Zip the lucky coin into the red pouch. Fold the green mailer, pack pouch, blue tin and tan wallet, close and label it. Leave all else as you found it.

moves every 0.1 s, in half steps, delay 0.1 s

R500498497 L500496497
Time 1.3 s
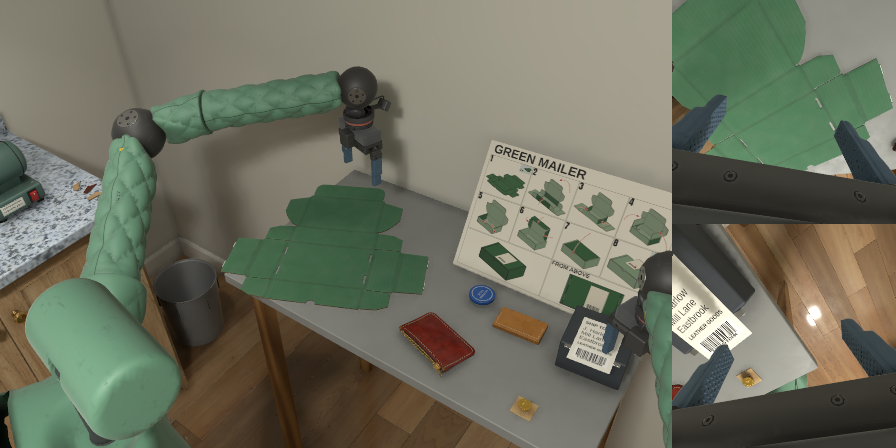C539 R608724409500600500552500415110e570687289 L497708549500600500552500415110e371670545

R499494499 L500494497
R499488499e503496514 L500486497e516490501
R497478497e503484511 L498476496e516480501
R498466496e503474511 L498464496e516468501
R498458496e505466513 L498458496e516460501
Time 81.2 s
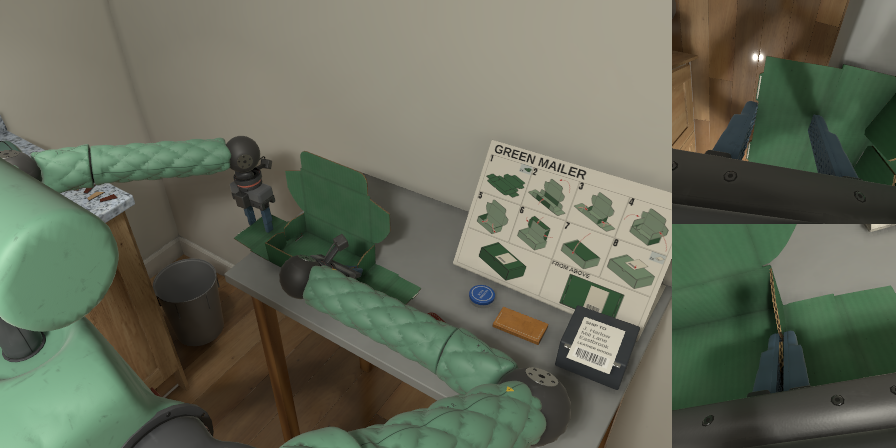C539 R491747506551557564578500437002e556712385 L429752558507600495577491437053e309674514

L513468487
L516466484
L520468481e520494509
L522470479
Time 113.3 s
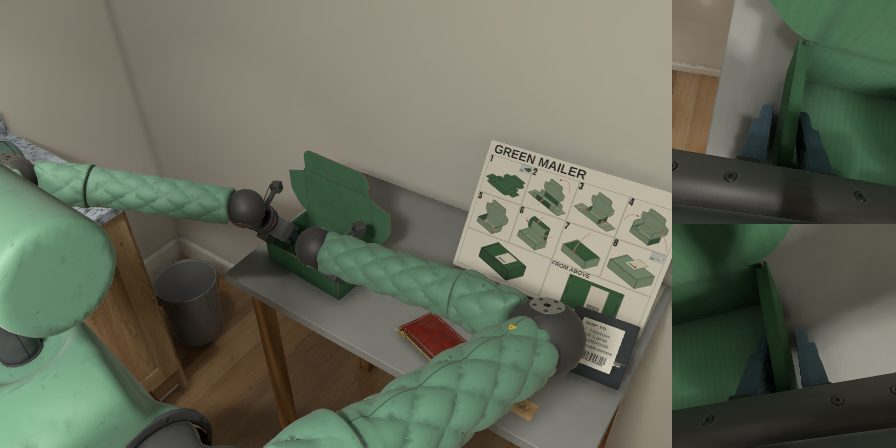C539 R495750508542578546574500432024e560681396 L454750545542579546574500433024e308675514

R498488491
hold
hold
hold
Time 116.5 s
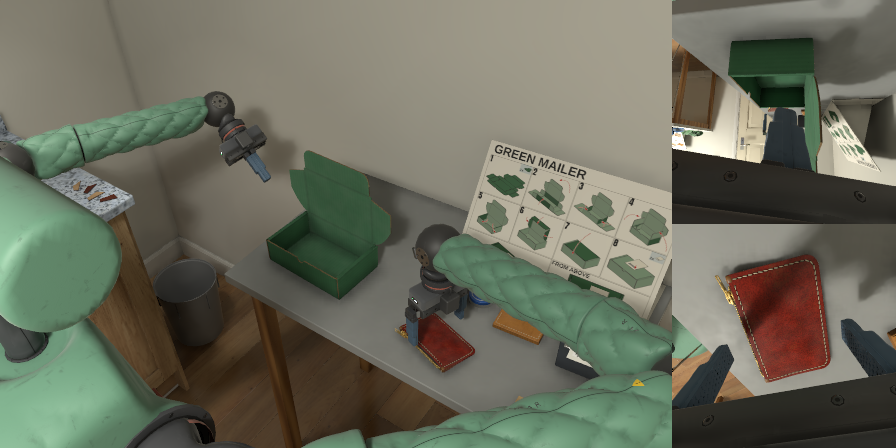C539 R530744457500600500584500554110e586658347 L439717560555561443578486560000e307669514

L558490535463480499500
L569494547484490500500e603522531
L552496532e583512525
Le540506511
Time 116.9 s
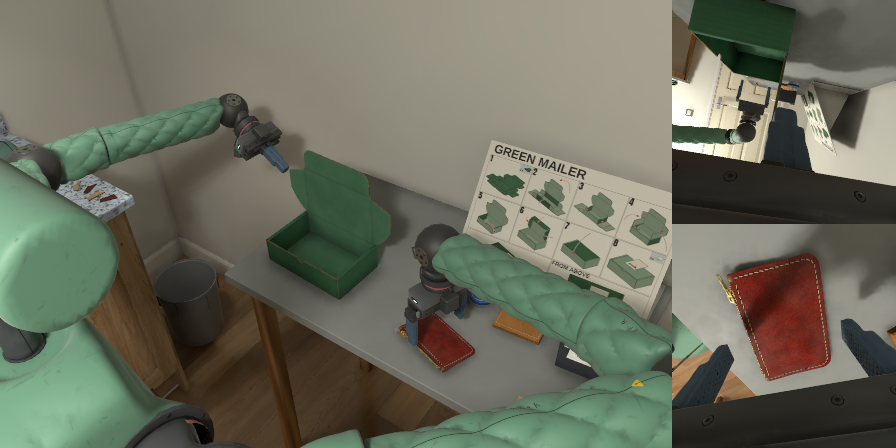C539 R530744457500600500584500554110e586658347 L452715569563547438570501571000e322674519

L500498497502500499500
L496494495
hold
hold
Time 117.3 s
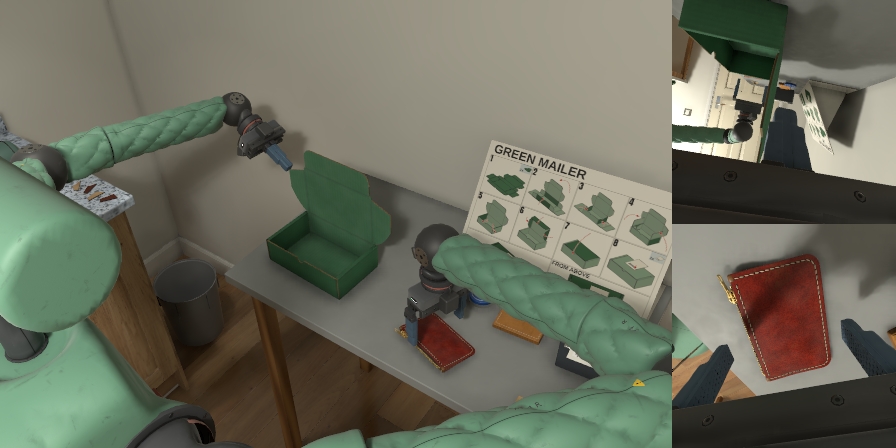C539 R529744456500600500584500554110e587658347 L452715569563547438570500571000e322674519

hold
R503498497 L502496496
hold
hold
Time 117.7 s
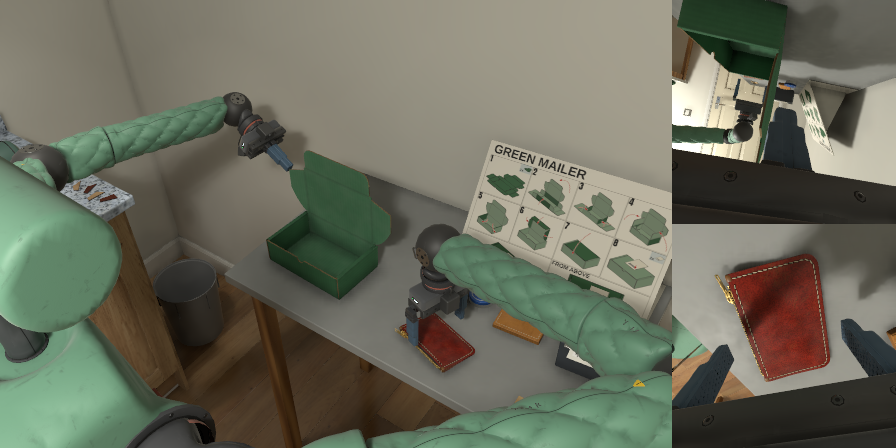C539 R530744456500600500584500554110e587658347 L452715569563547438570500571000e322674519

hold
hold
R499518496 L500496497
R499538496500498500500
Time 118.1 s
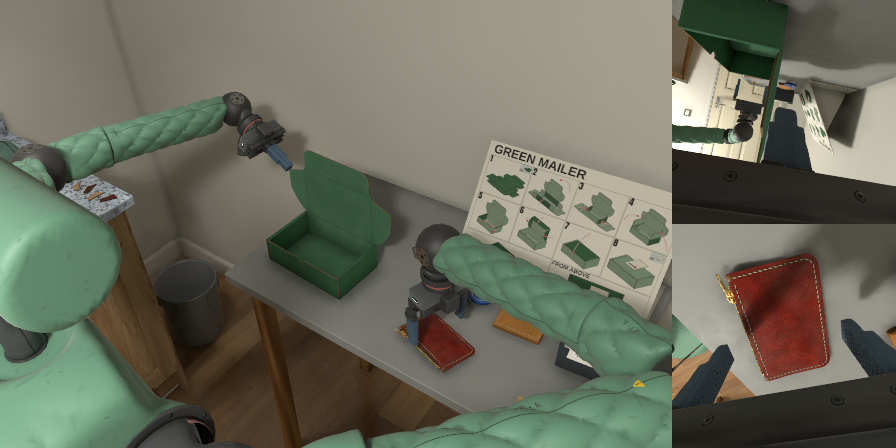C539 R530744456500600500584500554110e587658347 L452715569563547438570500571000e322674519

R499550493
R499546493
R499530496
hold
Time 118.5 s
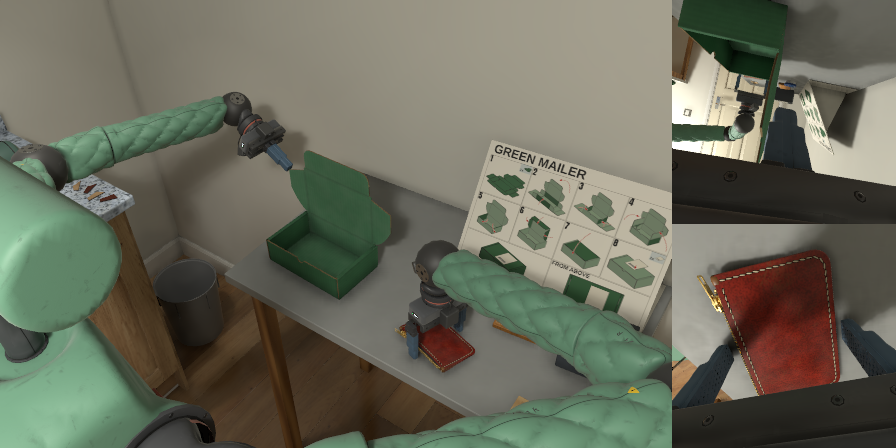C539 R530754456500600500584500554109e586663348 L452715569563547438570500571000e322674519

R500500497500500500467
hold
hold
hold
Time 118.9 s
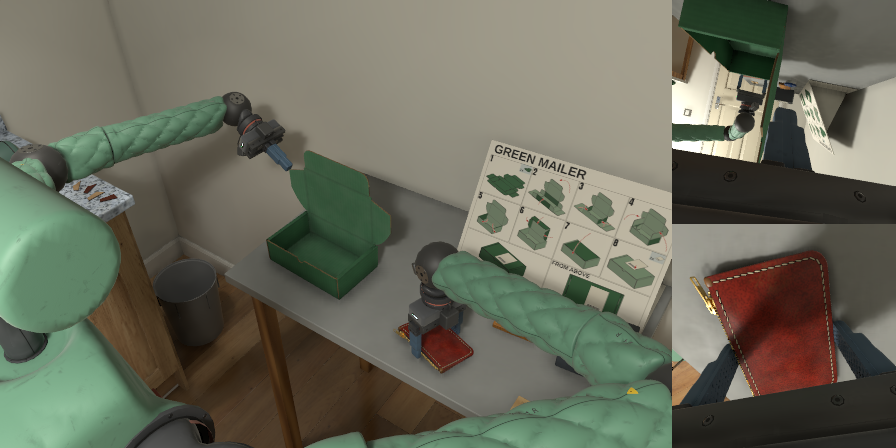C539 R530754456500600500584500554094e586663348 L452715569563547438570500571000e322674519

hold
hold
R500452497e499482506
R497406500e503456500
R482386512e497448521
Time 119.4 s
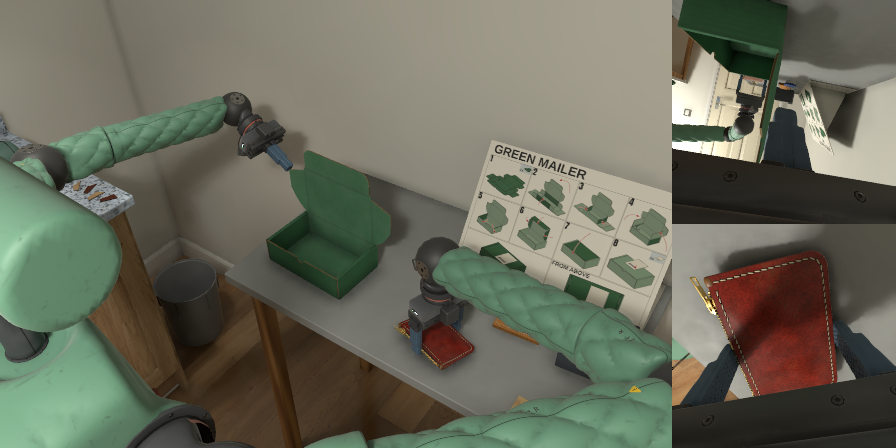C539 R530748456500600500584500554094e586662347 L452715569563547438570500571000e322674519

R460400527500498500500e488462546
R438428551500494500500e477478579 Le522506505
R421462568500492500500e465492606
R413486574500490500500e457506615
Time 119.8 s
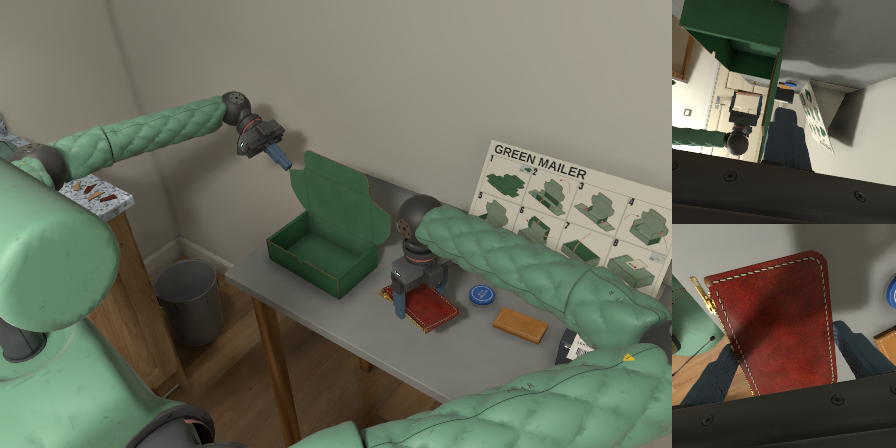C539 R520731464500600500582500557094e585652354 L451715569563547438570500571000e322674519

R412490575501486502500e452506615
R410492574501486502500e448508610
R409488575501486502500e442508609 Le521512503
R412492572502486499500e440510604
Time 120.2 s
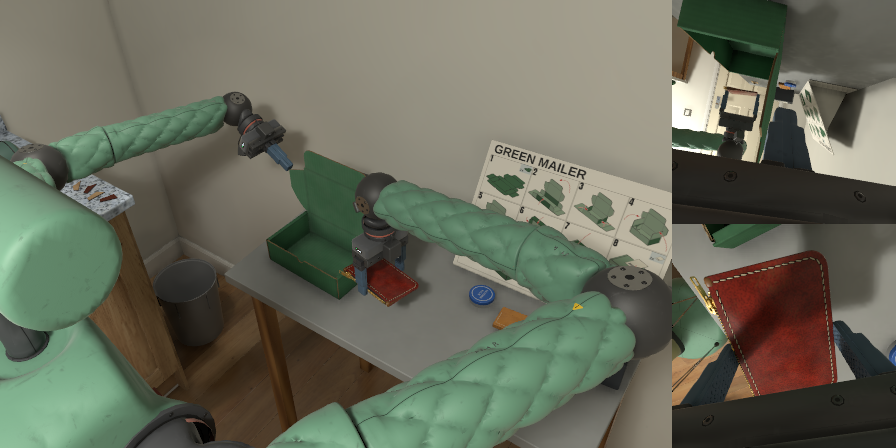C539 R499729482500600499576501565094e573652382 L452715569563547438570500571000e322675519

R414490575503486500500e433510604 Le522500505
R417498581501486502500e429518602
R422498588501488502500e419516603
R430504588502492499500
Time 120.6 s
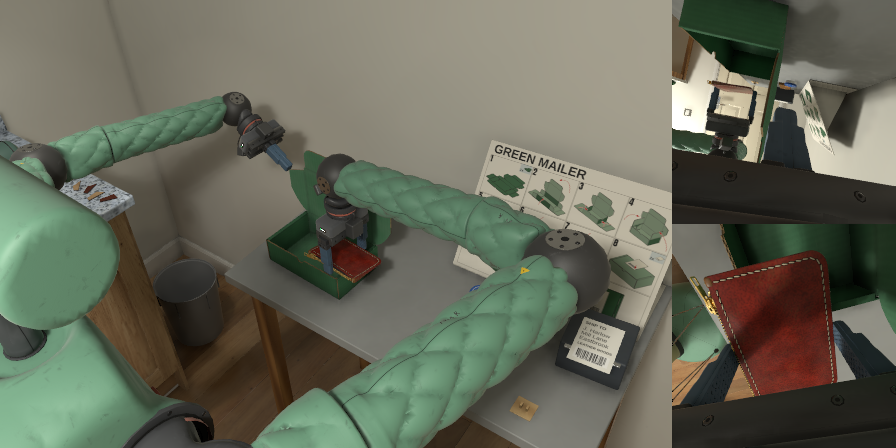C539 R481729500500600499569501572094e559652402 L452715569563547438570500571000e322673519

R436510592
R453522591503498500500
R472534583e427538565
R489526550e449526545
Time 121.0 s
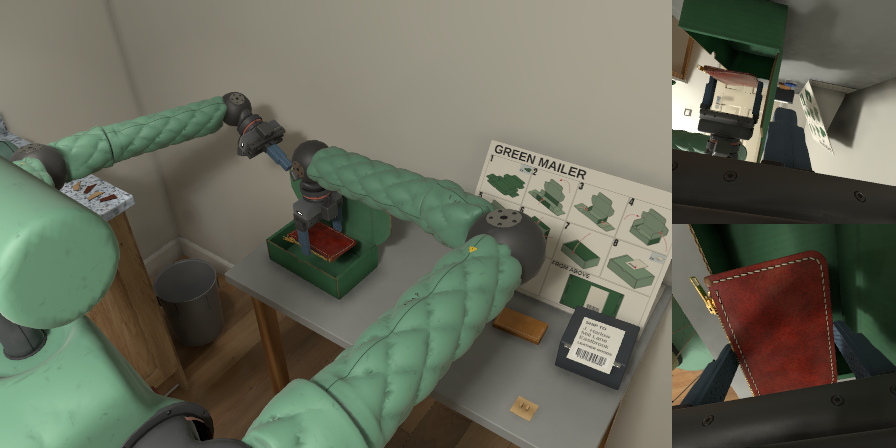C539 R471733517500600499568500574094e547656415 L452715569563547438570500571000e322674519

hold
hold
hold
hold
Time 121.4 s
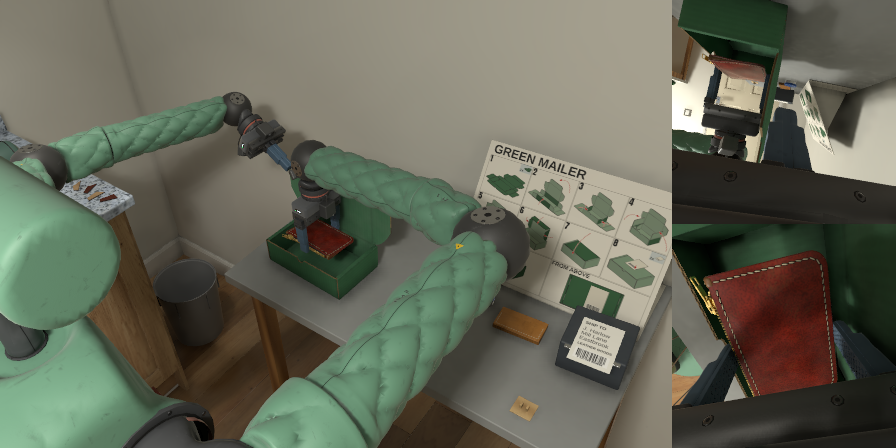C539 R470735522500600500568500574094e542657419 L452715569563547438570500571000e322674519

hold
R499498498
hold
hold
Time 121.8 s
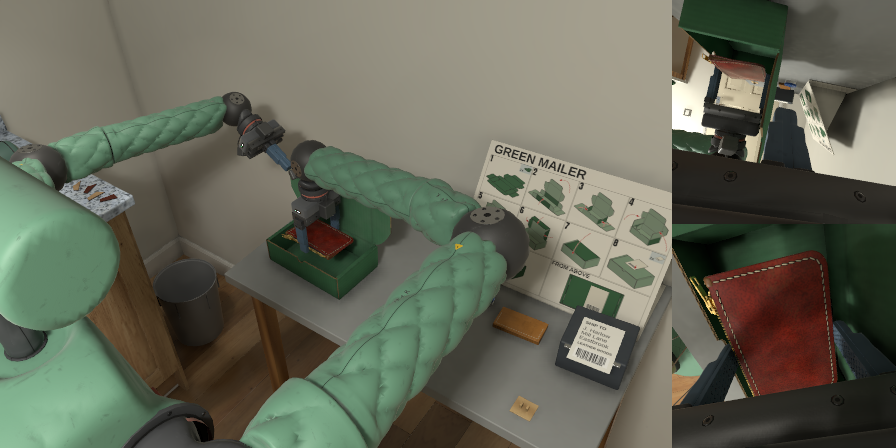C539 R470735522500600500568500574094e542658419 L452715569563547438570500571000e322674519

hold
R503508497500498500500
R506524501500494500500
R506538501
R502546499
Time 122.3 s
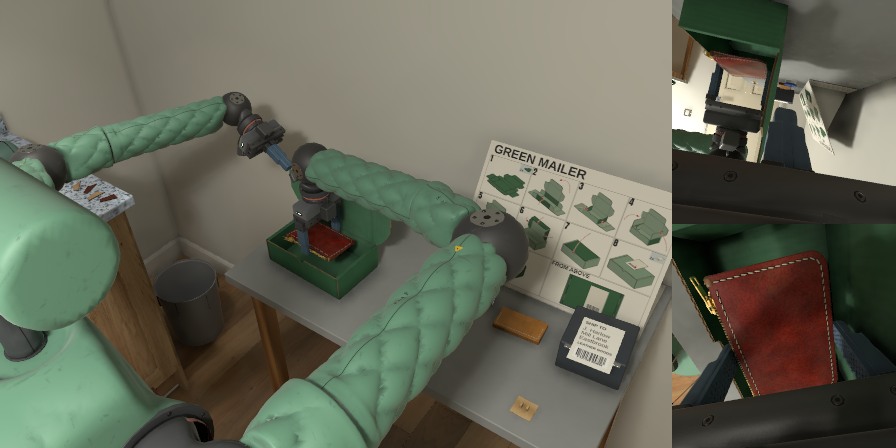C539 R471738522500600500566500575094e542659419 L452715569563547438570500571000e322674519

R499550496
R499546496
R500540497e479530515
R500532497500500500510
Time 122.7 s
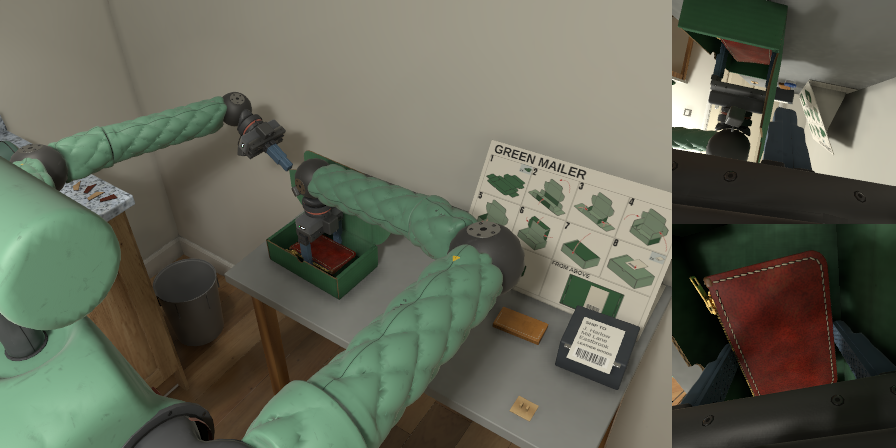C539 R471750522500600500566500575094e540667419 L452715569563547438570500571000e322674519

R502516499500500500506
hold
hold
hold
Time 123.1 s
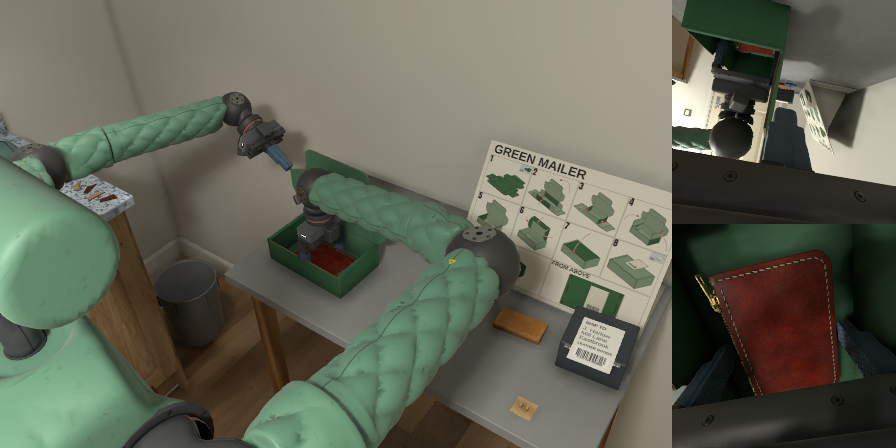C539 R471753523500600500566500575099e540668420 L452715569563547438570500571000e322674519

hold
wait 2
R499494496
hold
hold
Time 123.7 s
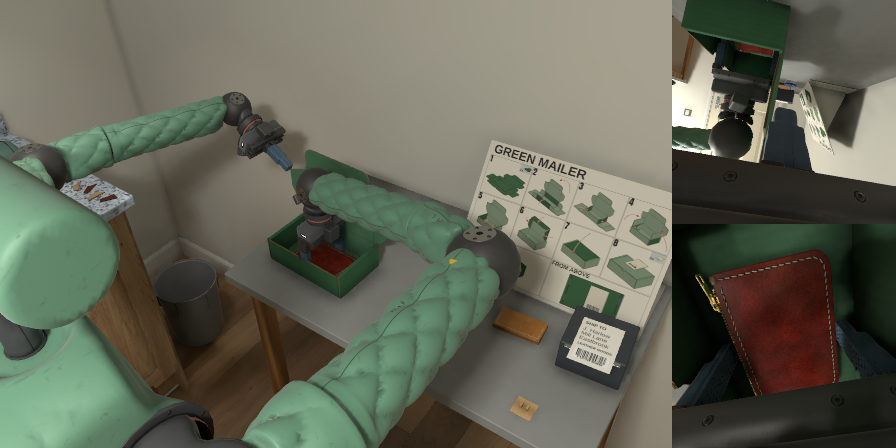C539 R471753522500600500566500575100e540667420 L452715569563547438570500571000e322674519

hold
R500458497
R500420497
R500398497e498458504
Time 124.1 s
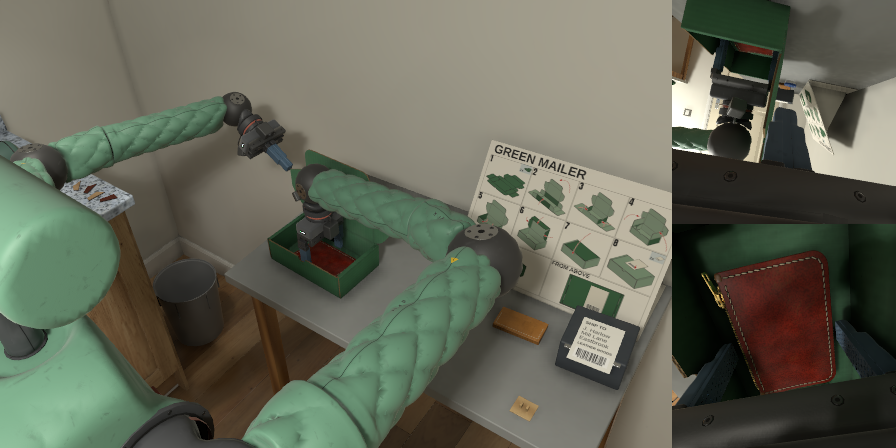C539 R471748522500600500566500575100e540666419 L452715569563547438570500571000e322674519

R502404490e500456503
R523428455e529464476
R548458417e561484445
R567470398e574490429
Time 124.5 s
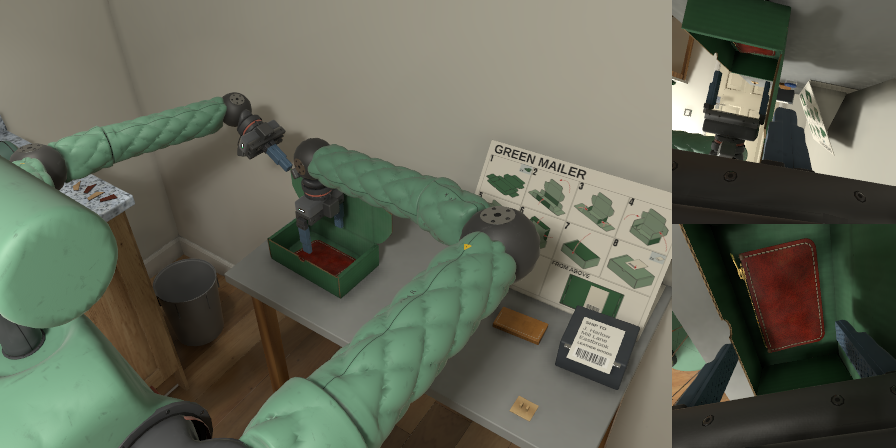C539 R475730514500600500566500575100e550654412 L452715569563547438570500571000e322673519

R572476399500500500476e571494423
R588480418e566498423
R603486439e557500427 Le522506505
R613494459e546502436
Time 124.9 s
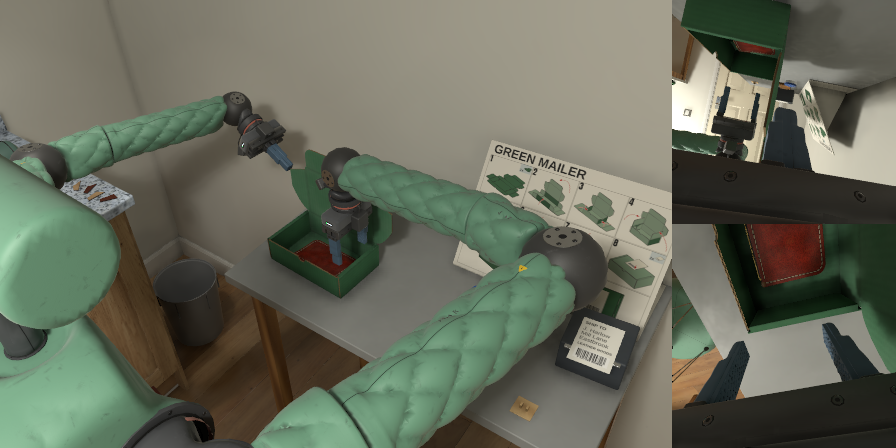C539 R494726497500600501566499576076e565651394 L452715569563547438570500571000e322673519

R616498472e538508443
R620496476e534510446
R623496474e532508445
R622496472e528506449
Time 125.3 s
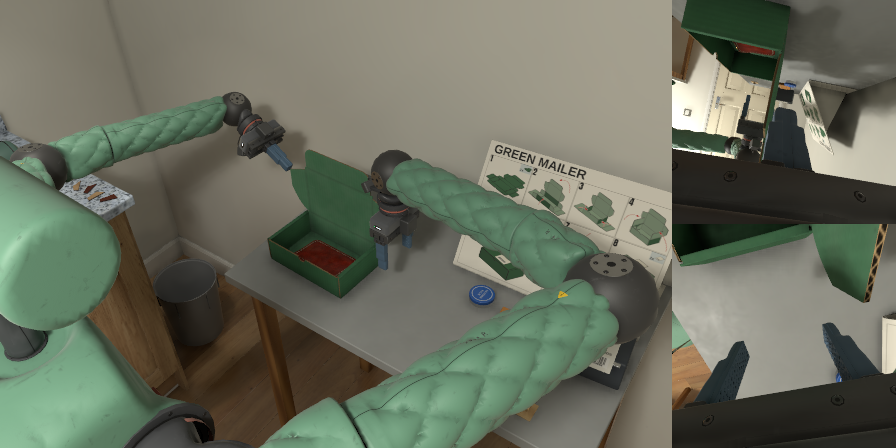C539 R515726493500600500566500576076e572651383 L452715569563547438570500571000e322674519

R621496473e525506451
R620498476e519512461
R619496478e516510463 Le525506505
R615518476e513520471
